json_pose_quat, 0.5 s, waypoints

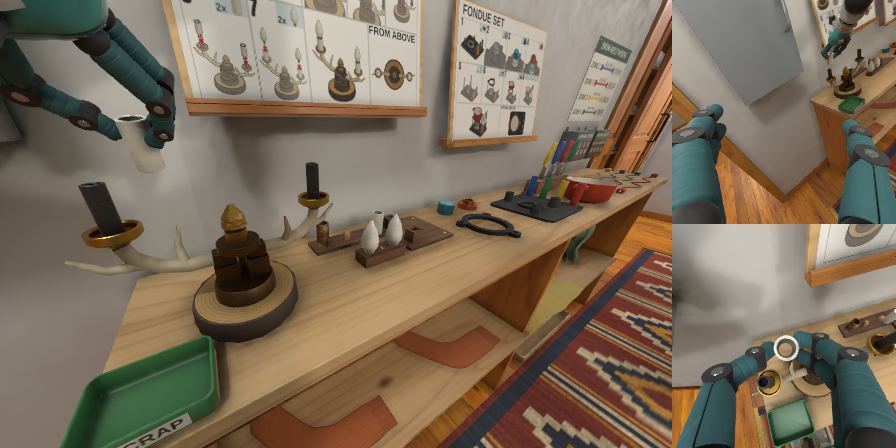R 498 14 1067, 70 -18 -69, -26 -97 -1, 18, tips 0 -17 145, 12 18 146, -12 18 147. L 169 443 1155, 88 -43 -20, -47 -78 -41, 126, tips 0 75 145, 12 -74 147, -12 -74 147. Base. Head -29 25. Camera 188 -45 1071, 79 -45 -42, -49 -87 0
{"right": {"position": [0.498, 0.014, 1.067], "rotation": [0.048, 0.912, -0.122, 0.388], "gripper": 0.018, "thumb": [0.000, -0.017, 0.145], "index": [0.012, 0.018, 0.146], "middle": [-0.012, 0.018, 0.147]}, "left": {"position": [0.169, 0.443, 1.155], "rotation": [0.008, 0.701, -0.332, 0.631], "gripper": 0.126, "thumb": [0.000, 0.075, 0.145], "index": [0.012, -0.074, 0.147], "middle": [-0.012, -0.074, 0.147]}, "base": [0.000, 0.000, 0.000], "head": [-0.513, 0.431]}

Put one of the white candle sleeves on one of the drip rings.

{"right": {"position": [0.491, 0.050, 1.070], "rotation": [0.041, 0.910, -0.106, 0.398], "gripper": 0.003, "thumb": [0.000, -0.008, 0.142], "index": [0.012, 0.011, 0.144], "middle": [-0.012, 0.011, 0.144]}}
